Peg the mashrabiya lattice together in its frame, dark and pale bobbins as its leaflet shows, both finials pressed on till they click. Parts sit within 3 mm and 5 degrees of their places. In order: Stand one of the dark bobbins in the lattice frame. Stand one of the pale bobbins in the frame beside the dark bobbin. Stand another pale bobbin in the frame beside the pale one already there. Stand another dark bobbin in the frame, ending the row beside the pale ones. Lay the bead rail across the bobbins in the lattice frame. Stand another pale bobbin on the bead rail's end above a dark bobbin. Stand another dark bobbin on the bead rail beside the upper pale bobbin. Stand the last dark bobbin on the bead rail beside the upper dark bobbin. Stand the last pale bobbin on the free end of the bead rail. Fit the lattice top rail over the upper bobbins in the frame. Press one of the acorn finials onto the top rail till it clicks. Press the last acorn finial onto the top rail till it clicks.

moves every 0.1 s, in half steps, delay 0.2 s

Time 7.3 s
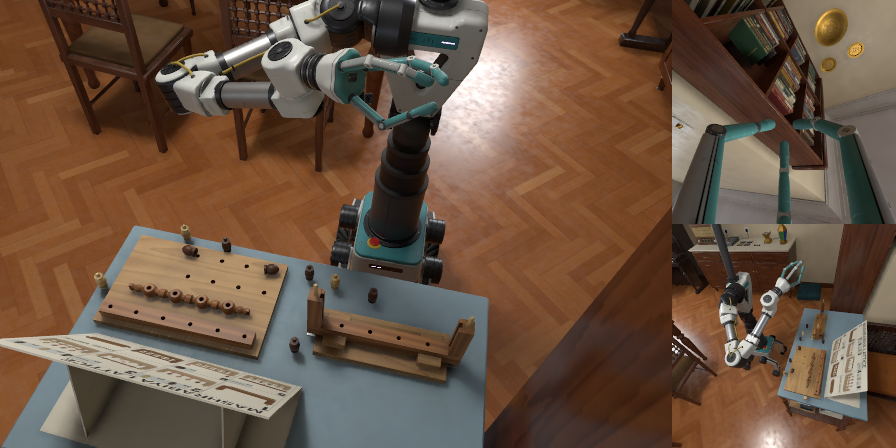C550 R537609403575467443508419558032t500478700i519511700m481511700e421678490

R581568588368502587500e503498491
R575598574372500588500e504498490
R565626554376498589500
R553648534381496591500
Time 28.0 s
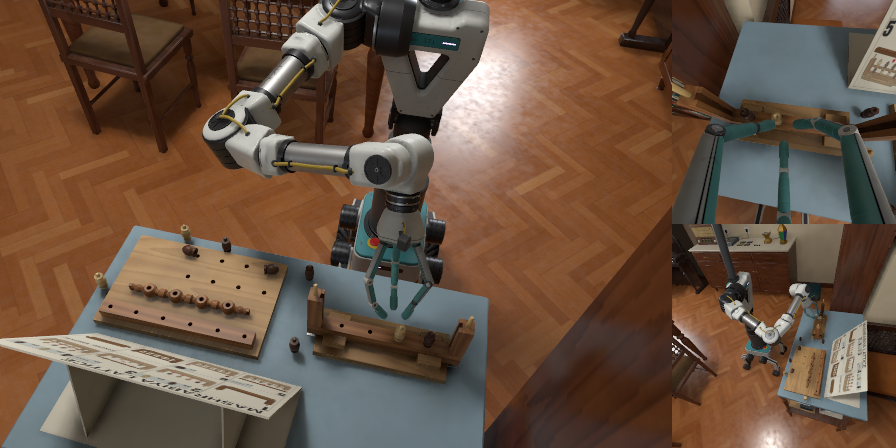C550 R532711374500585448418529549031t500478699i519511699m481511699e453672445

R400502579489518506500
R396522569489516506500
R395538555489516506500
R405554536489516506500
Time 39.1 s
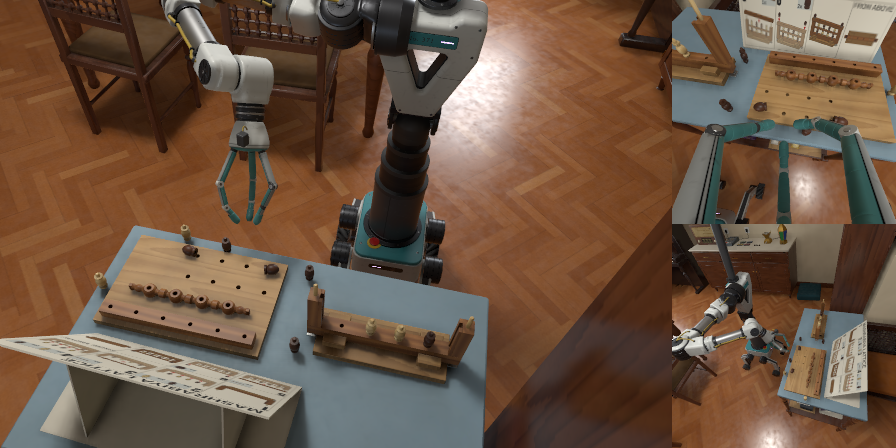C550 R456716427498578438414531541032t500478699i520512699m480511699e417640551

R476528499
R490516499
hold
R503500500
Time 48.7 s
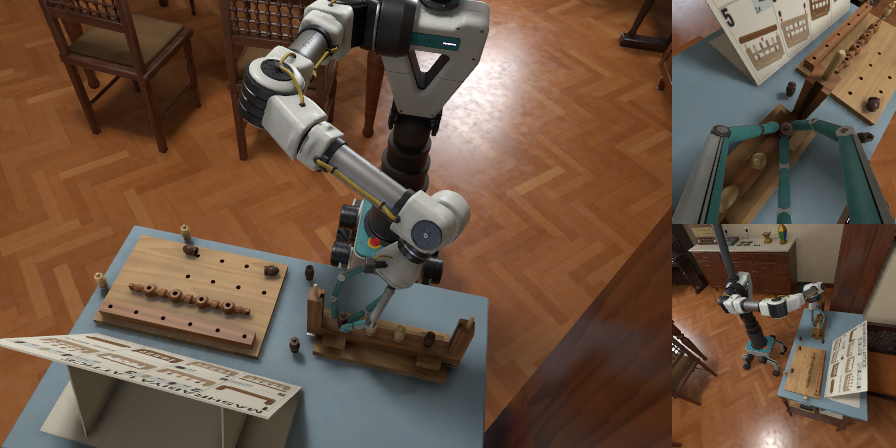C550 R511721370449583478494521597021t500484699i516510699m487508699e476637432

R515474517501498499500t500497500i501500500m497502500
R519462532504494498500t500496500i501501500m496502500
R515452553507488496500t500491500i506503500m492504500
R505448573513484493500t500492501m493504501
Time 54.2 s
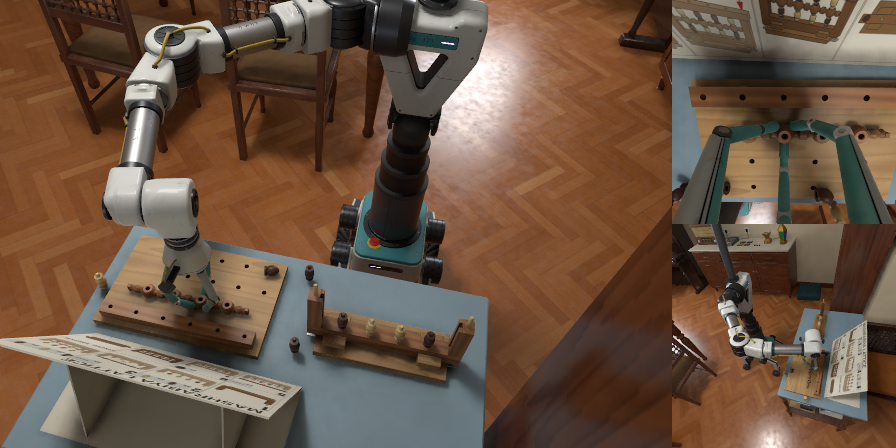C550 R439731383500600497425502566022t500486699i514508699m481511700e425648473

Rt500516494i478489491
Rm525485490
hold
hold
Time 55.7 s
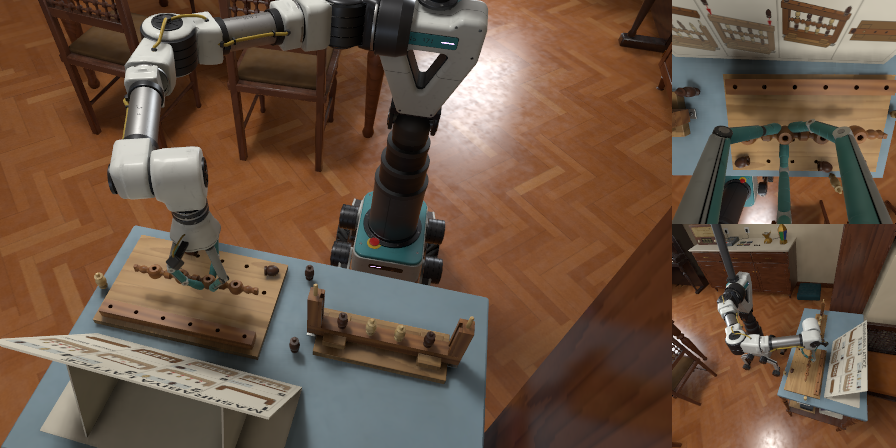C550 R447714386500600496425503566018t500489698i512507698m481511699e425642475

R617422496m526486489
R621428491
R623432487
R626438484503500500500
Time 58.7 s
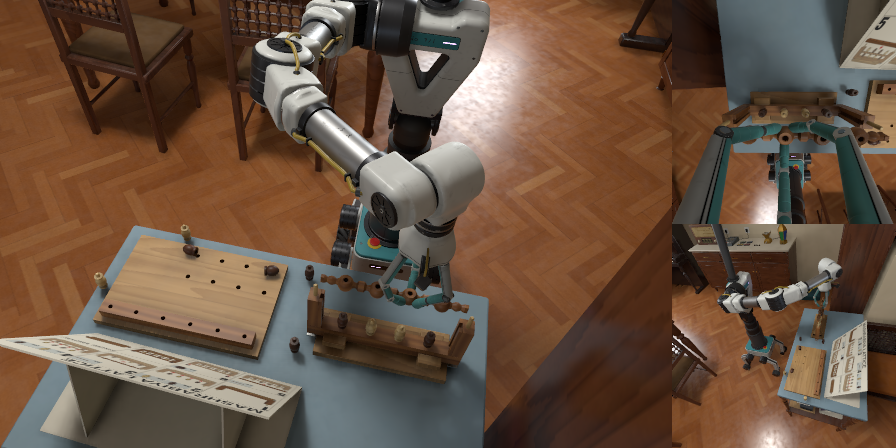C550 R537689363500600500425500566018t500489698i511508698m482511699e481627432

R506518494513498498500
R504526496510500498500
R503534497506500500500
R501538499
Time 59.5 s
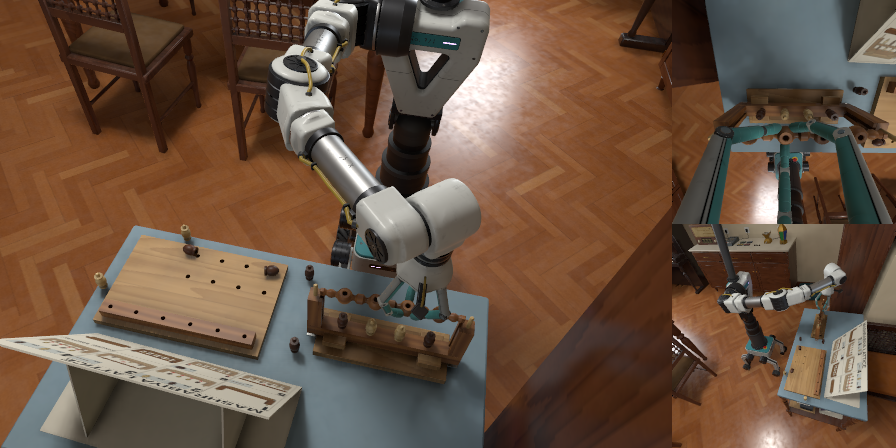C550 R538698362501600509425495565018t500489698i512508699m482512699e487633429

R503520503
R500522503
R500530503
R501536501t499512496i477492491m528485488
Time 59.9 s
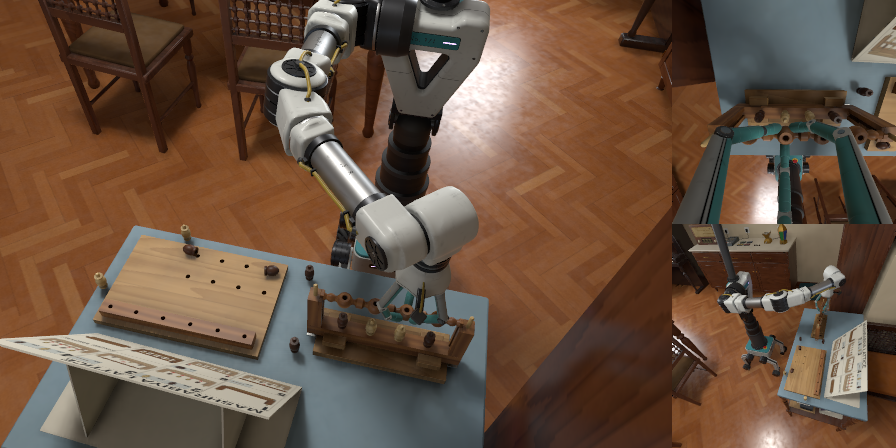C550 R538701362501600509425495565018t500489698i512508699m482512699e487635429

R503542503
R503540503
R501536501
R501530501
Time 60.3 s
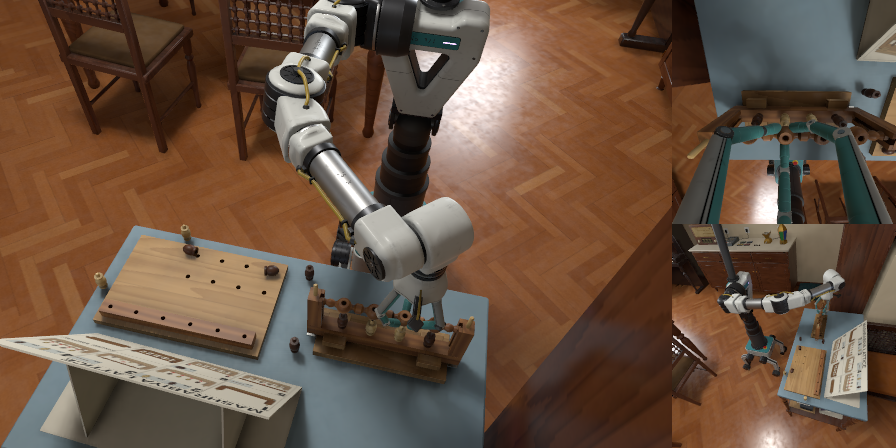C550 R538708362501600509425495565018t500489698i512508699m482512699e486639429

R503522503
R503514503
hold
R501502501
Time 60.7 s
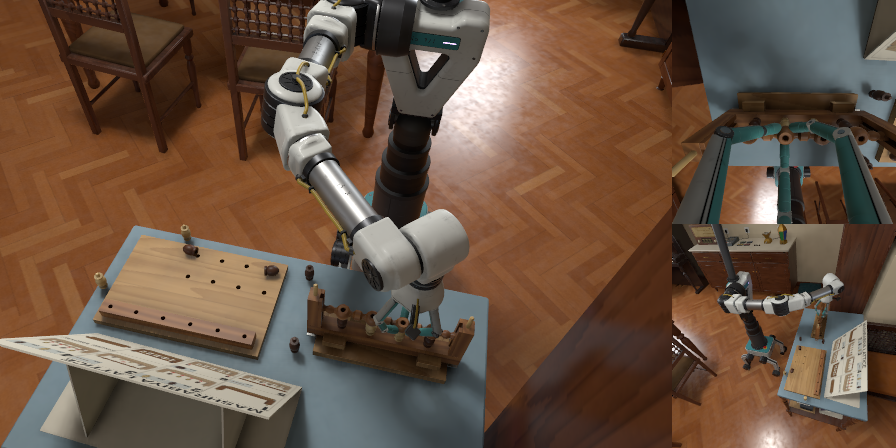C550 R538713362501600509425495565018t500489698i512508699m482512699e485641429

Rt499512496m529486487
hold
hold
hold
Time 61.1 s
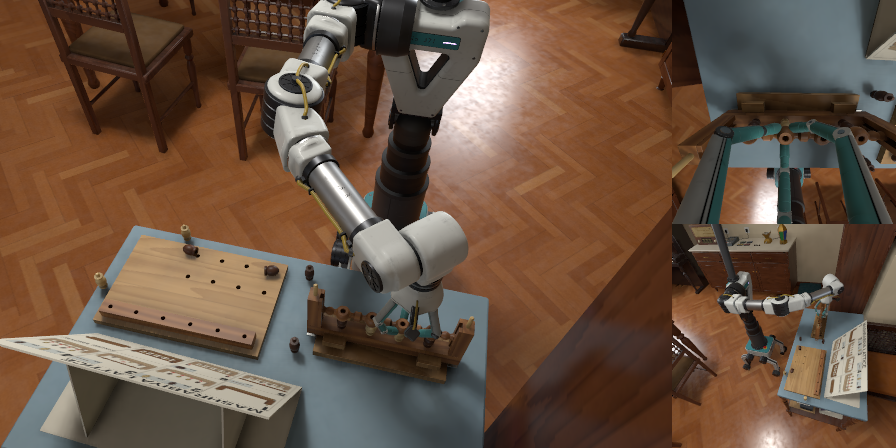C550 R538713362501600509425495565018t500489698i512508699m482512699e485641429

hold
Rt499506498i488496496m515493495
Rt500499500i500500501m500500501
R503498503i501500500m499500500
R503498503t500498500i501501500m499501500
Rt500498500i502501499m499501499
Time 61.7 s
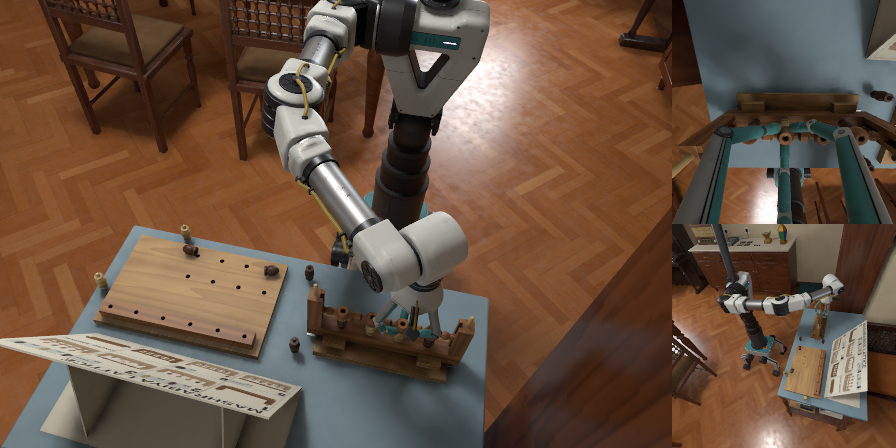C550 R538714362501600509425495566020t500488699i512508699m481512699e485641429

R501494501t500497500i502502500
R501490501t500489500i508504500m493504500
R501482501t500487501i509505501m492504501
R499468504i508504501
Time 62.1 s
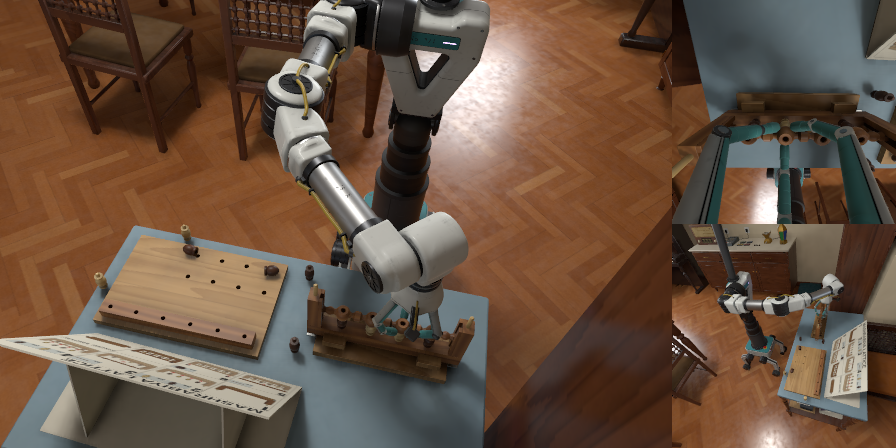C550 R538714362501600509425495565025t500486699i514509699m479513699e485641429

R490452510496500502500t500501500i499499500m503497500
R474438522493500502500t500504500
R456430535489500503500e429452532
R433434553485500505500m505497500
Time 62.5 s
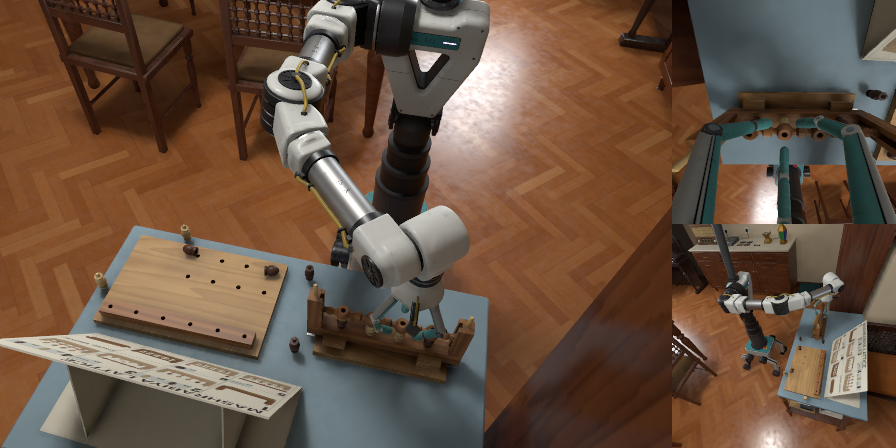C550 R537709362501600509425495566044t500474699i523514700m472517700e484639429

R417444567482500505500i500499500m501500500
R404458580480500503500t500505499i495496499m505497499
R399470586480500503500t500501500i500499500m502499500
R396482589482502505500t500499500
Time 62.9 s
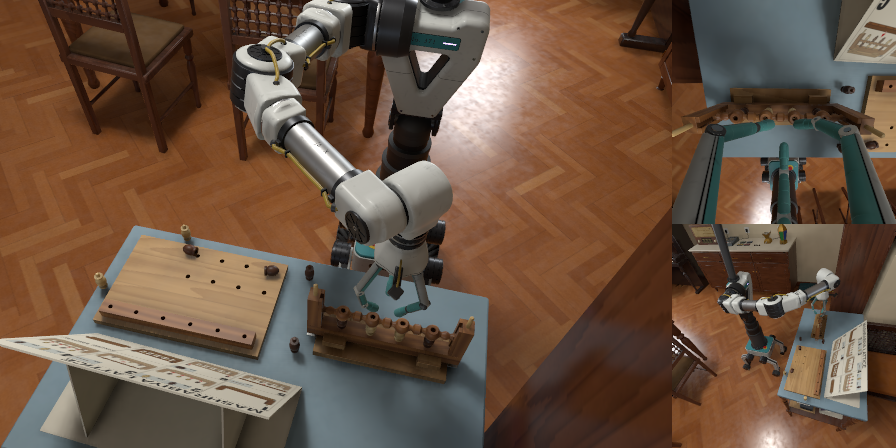C550 R527699369499600500425499566034t500477699i520512699m478512700e469631436

R396490589482502505500i502502501
R395496588482502505500
R393500589482500505500e388506615
R395504588482500505500
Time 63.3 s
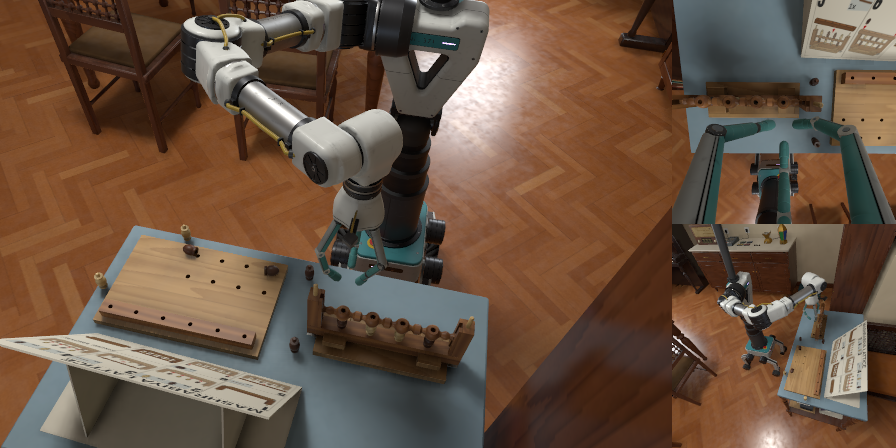C550 R508696383496599487425506566032t500478699i519511699m480512700e442628455

R396506589482500505500
R395510588482500505500
R395512588482500505500
R395516588482500505500
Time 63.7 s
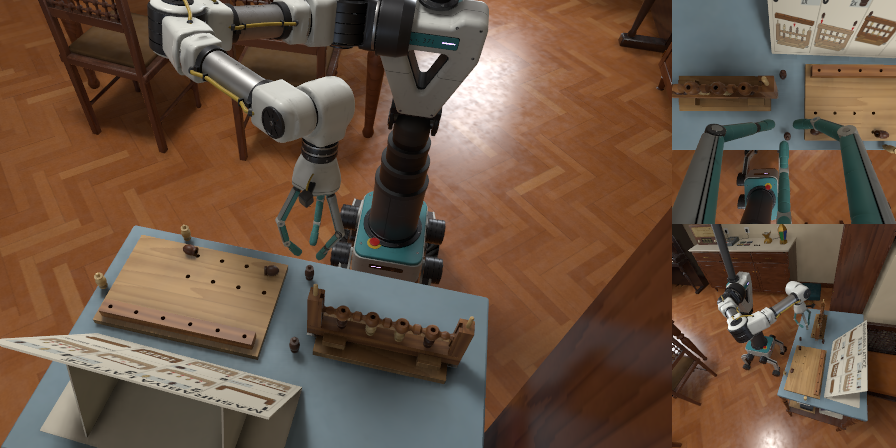C550 R492696395494597477425511565032t500478699i519511700m480511700e430630470

R395518588482502505500
R395522585480502503500
R395524585482502505500
R393528583482500505500
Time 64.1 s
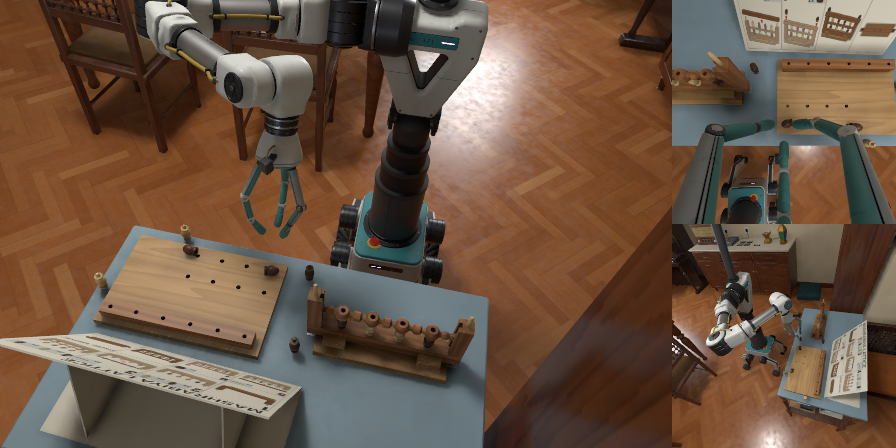C550 R474699408492594466425517564032t500478699i519511700m480511700e417637495

R395530582480500506500
R394534579479500505500
R394538576479500505500
R396548572479502505500
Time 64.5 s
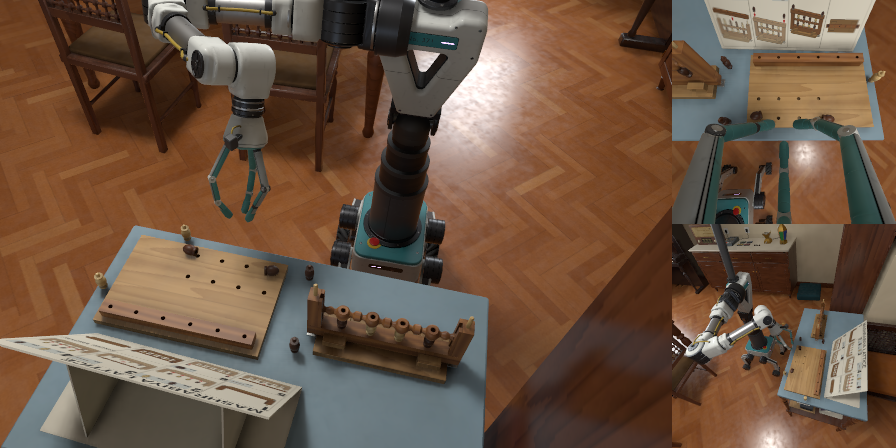C550 R456703421490589456425522562032t500478699i519511700m480511700e412648525

R397554565480502506500
R407562552482502505500
R419566539483500503500
R438562521486500503500
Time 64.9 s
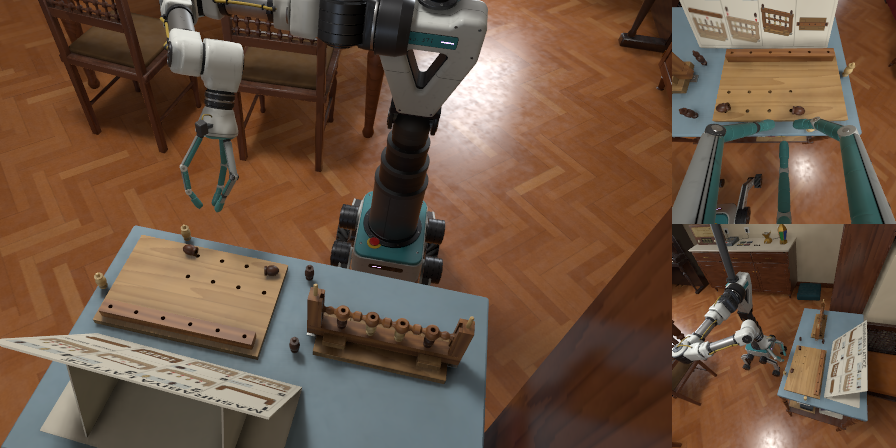C550 R438711432488583446424528559032t500478699i519511700m480511700e418657555

R458550510489500503500
R479532502
R490516499
Re507542501
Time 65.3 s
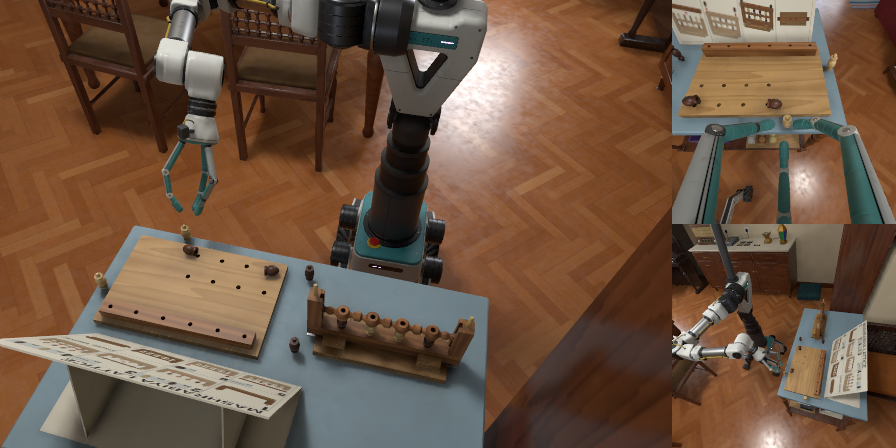C550 R426721436487578439424532557032t500478699i519511700m480511700e424660568

hold
R503498500
hold
hold
Re507544501
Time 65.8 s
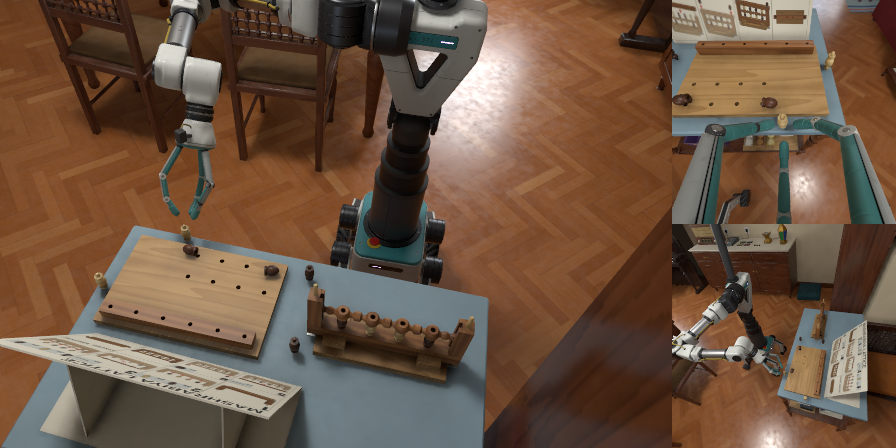C550 R425723436487577438424532556032t500478699i519511700m480511700e425660569

Re507542501
Re507542501
Re507542501
Re507542501
Re507542501
Re507542501
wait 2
R503504494
R501514487
R501526479
R499532475
R498532473
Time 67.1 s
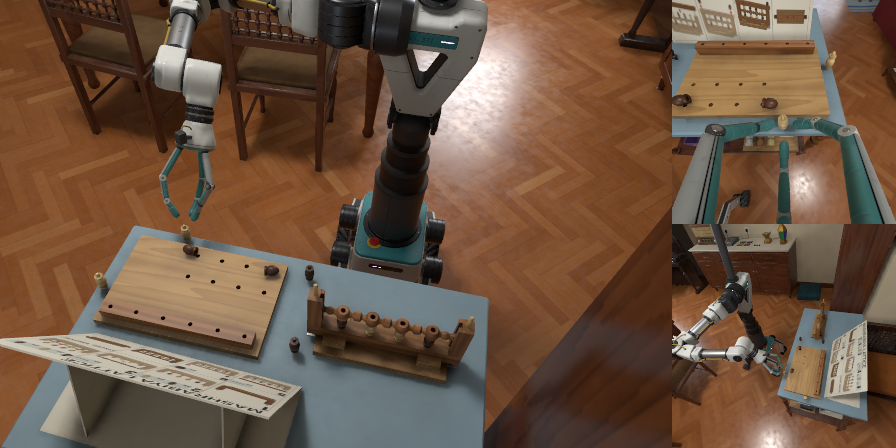C550 R425724434487577438424532556032t500478699i519511700m480511700e423659567

R498528476
R500520483
R501512490
hold
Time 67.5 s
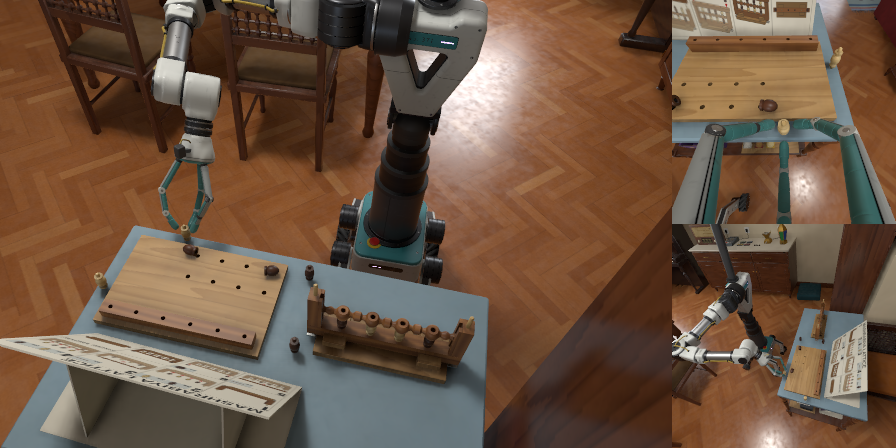C550 R424730430487577438424532556032t500478699i519511700m480511700e421658561

hold
hold
Rt500502500i497498500m502498500
Rt500504500i495497500m504497500
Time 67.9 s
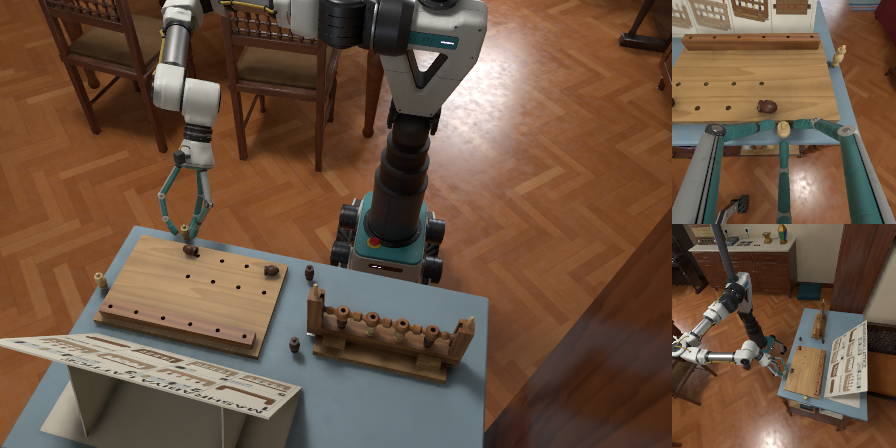C550 R424731429486577438424532556032t500478699i519511700m480511700e420658560

Rt500504500m504497500
Rt500504500i495497500m505498500
Rt500504500i495497500m505498500
Rt500504500m504498500
Rt500501500i497498499m502499499
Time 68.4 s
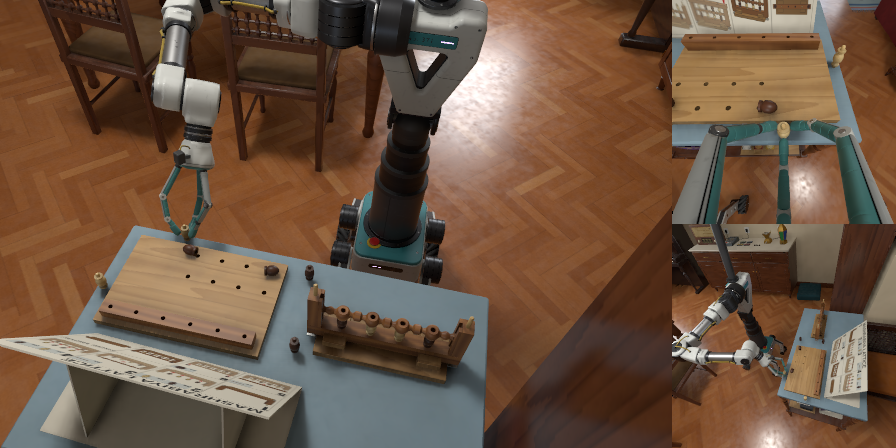C550 R424731429487577438424532556021t500482699i514508700m485508699e420658560

Rt500505498i492495496m507496497
Rt500509497i487492494m513493495
Rt500511496i486492494m514492494
hold
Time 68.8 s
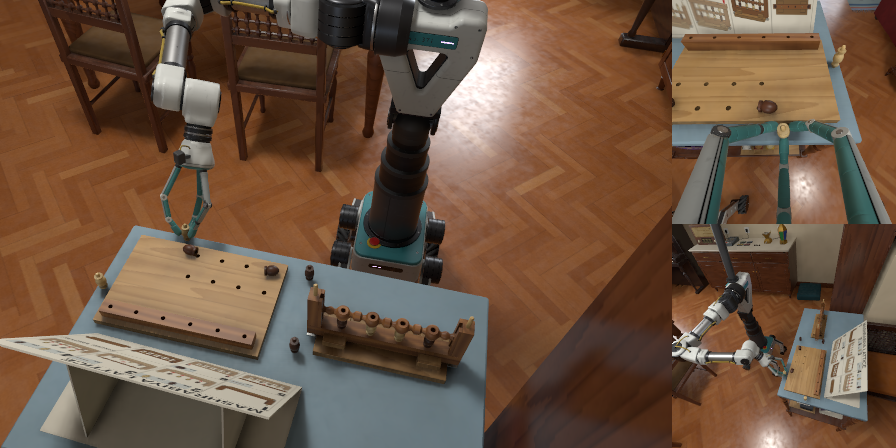C550 R424731429487577438424532556017t500484699i512507699m486508699e420658560

hold
R503494500t500509497
R503490500
R506476500
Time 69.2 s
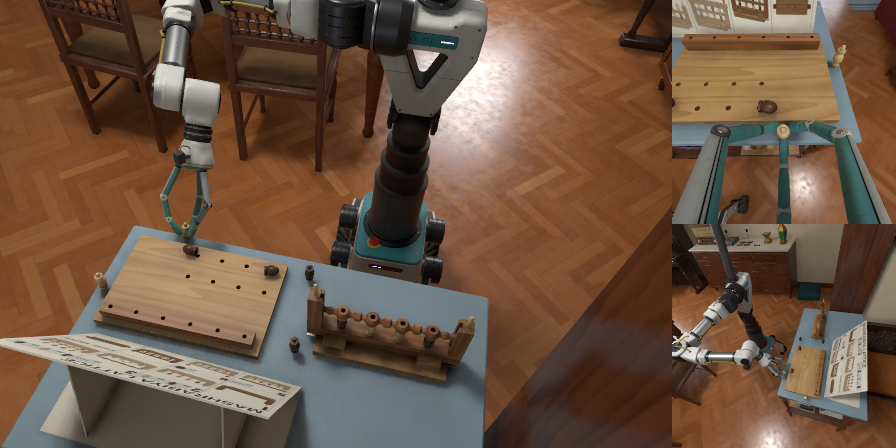C550 R424731429487577438424532556016t500485699i511507699m487507699e420658560

R511464497500502500500
R524446489501504499500
R542432479503506500500e487500471
R566426469504508498500e477496443
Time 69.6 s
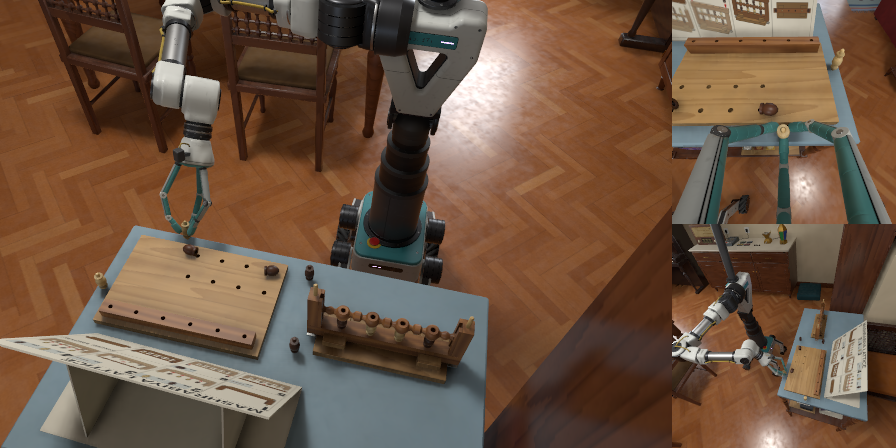C550 R424729429486577438424532557016t500485699i511507699m487507699e420658561

R585426457504512498500
R599432451504514498500
R610440445504514498500
R615448443504514498500
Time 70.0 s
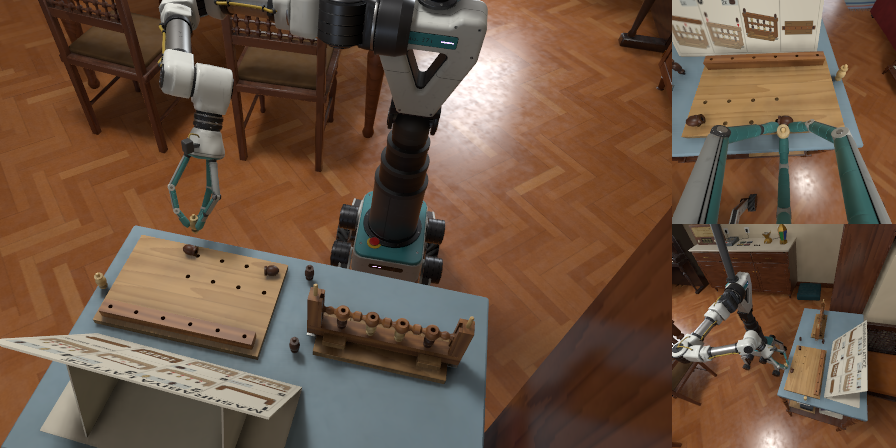C550 R433718424485578440427532560016t500485699i511507699m487507699e417657552

R617454440504514498500
R620458440504514498500e496448330
R620460440503514497500e510442327
R622462442503514497500
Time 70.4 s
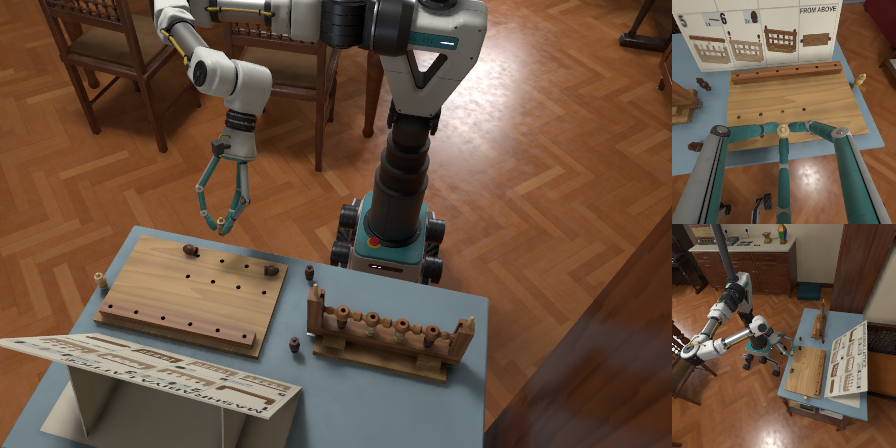C550 R450709415481580443432531567016t500485699i511507699m487507699e412650528

R620466440504514498500
R620466440503514500500
R623468440503514500500
R623472440501512499500
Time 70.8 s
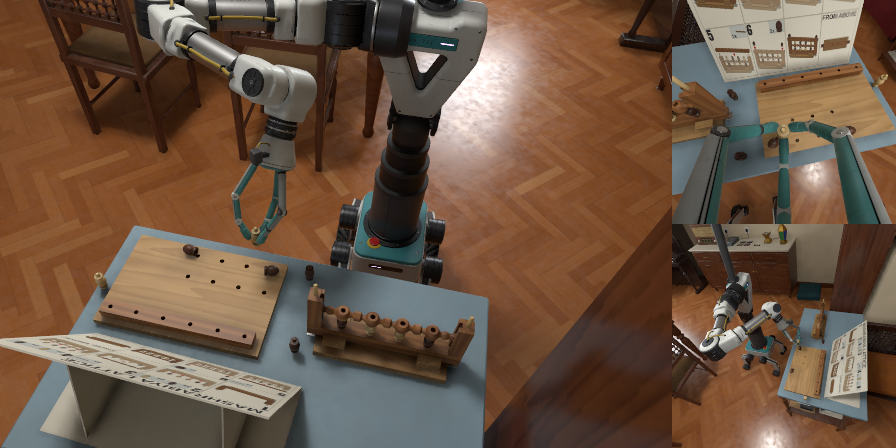C550 R469704405478582447438530572016t500485699i511507699m487507699e416640498

R623474440503512497500e590462362
R623476440501514499500
R623476440501514499500
R623478440501514499500
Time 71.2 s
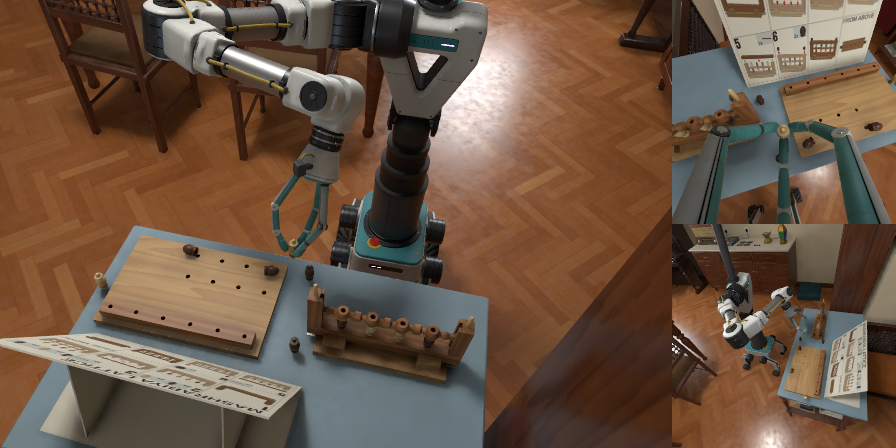C550 R491699394474583450445529578016t500485699i511507699m487507699e433631465

R623480440501514499500
R623482440501514499500
R624484439501512499500
R624488439500512500500e632490425
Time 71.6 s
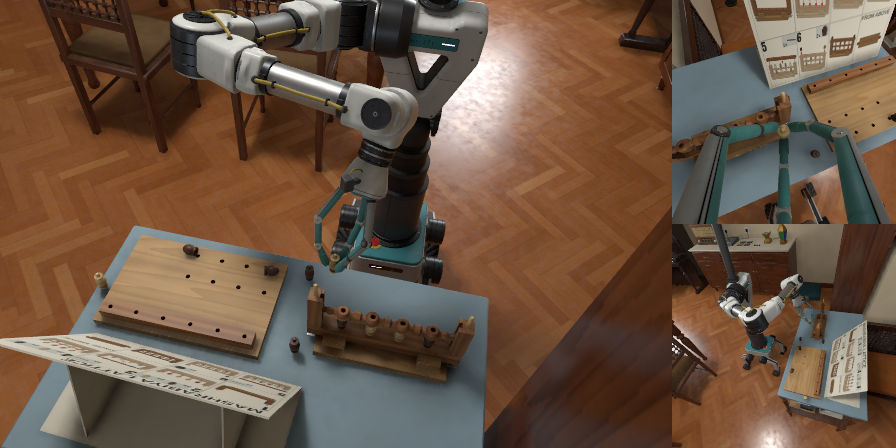C550 R508696385471584454451528582016t500485699i511507699m487507699e447628451

R624492439500514500500
R623498440500514500500
R619506442500514500500
R610518445500512500500
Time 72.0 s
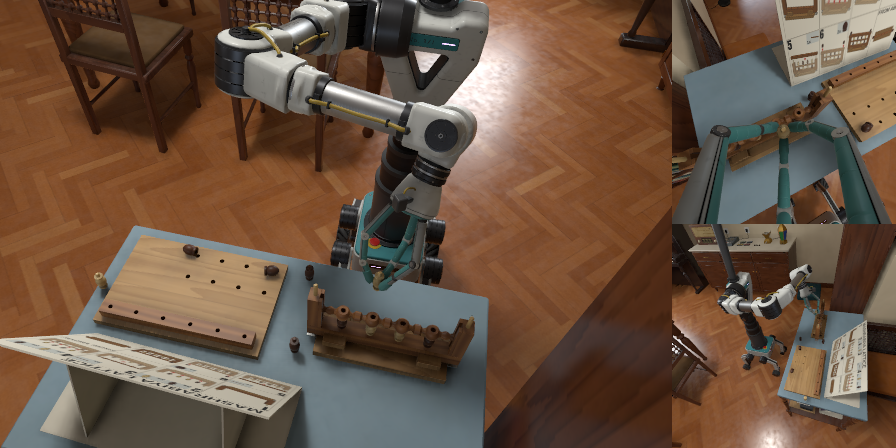C550 R527694374467584457458527586016t500485699i511507699m487507699e469626437

R598526452500512500500
R574532466
R552530477497506500500
R528522488
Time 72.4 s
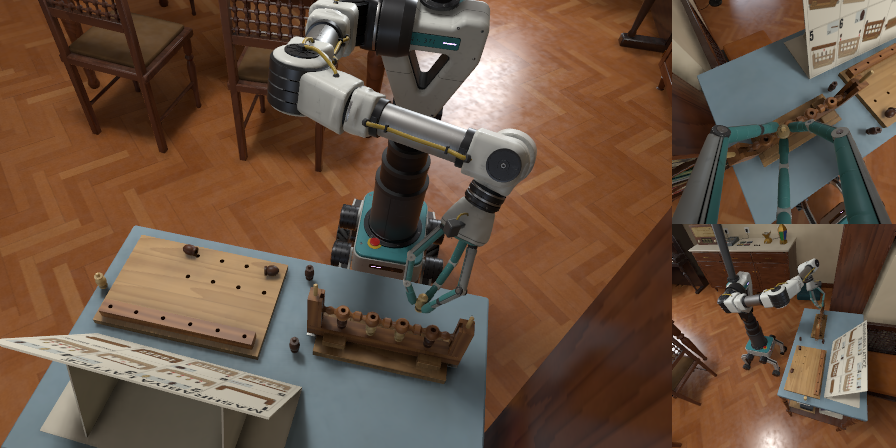C550 R545697365464585461465526590016t500485699i511507699m487507699e491629430

R515512495
hold
hold
R501498501
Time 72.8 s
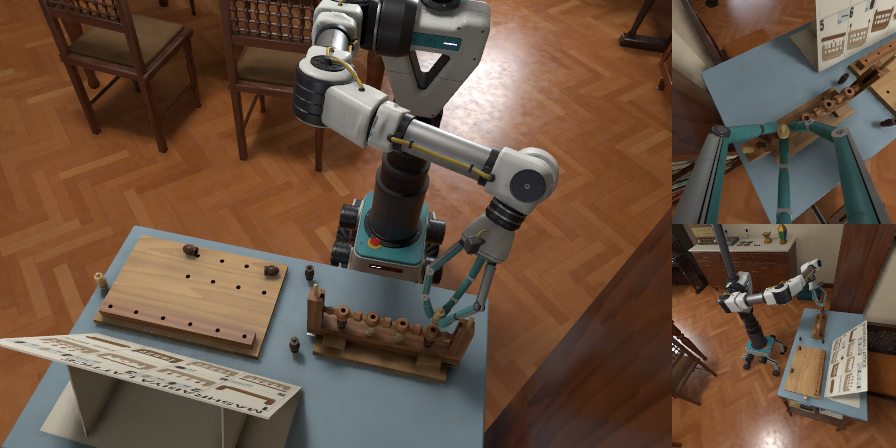C550 R552701362462584461467527591016t500485699i511507699m487507699e498632428

hold
hold
hold
hold
R501502501501500499500
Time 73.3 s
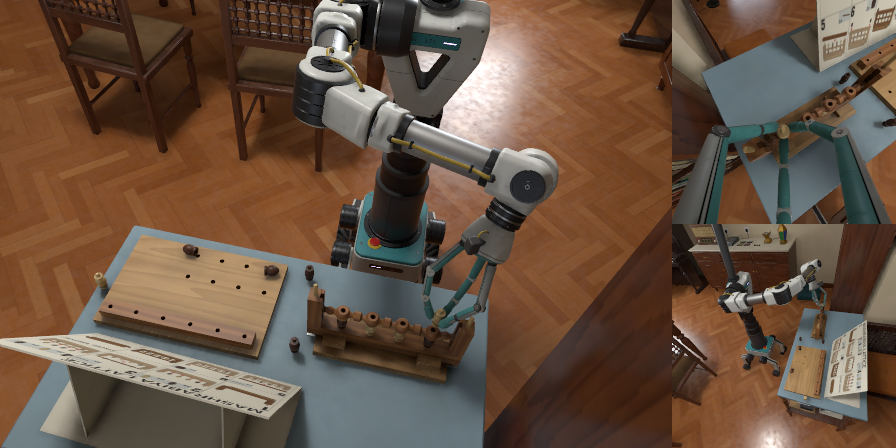C550 R552701362463584461467527590016t500485699i511507699m487507699e498632428

R500506500503500497500
R499512499
R499516499503500497500
R500518500
R501520501
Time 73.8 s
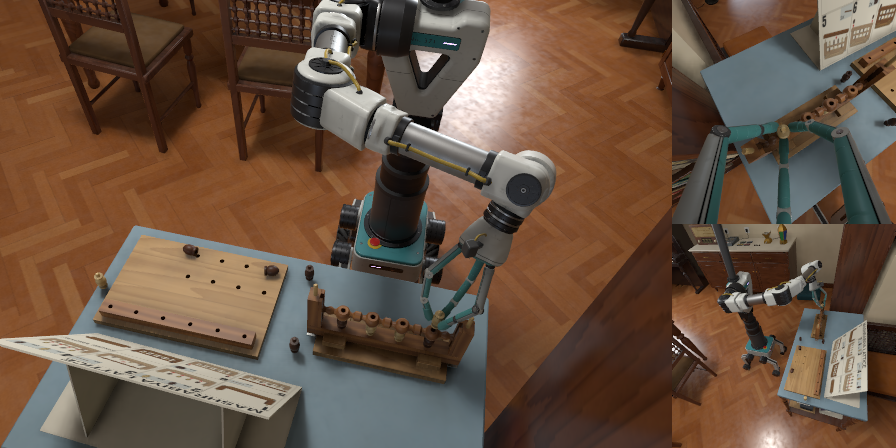C550 R552703362464585462467527591016t500485699i511507699m487507699e498632428

R501518501501500499500
R501514501
hold
hold
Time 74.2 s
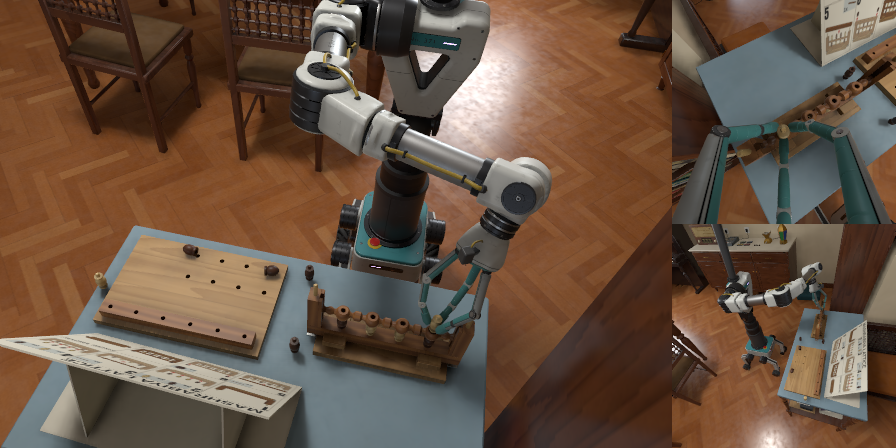C550 R551706362465586463468526591016t500485699i511507699m487507699e497634427

R503500503
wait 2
R503498503t500505499i493497498m507497498
Rt500501500i499500500m500500501
Rt500499500i501501500m499501500
Rt500498500i501501500m498501500
